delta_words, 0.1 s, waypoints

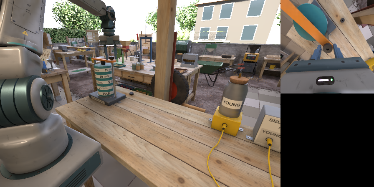R -176 111 803, 0 100 0, 97 0 23, 40. Base. Camera 408, 0 40 92, 100 1 0

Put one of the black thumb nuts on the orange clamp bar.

R right 0 ccw 27 close 2 B500500500
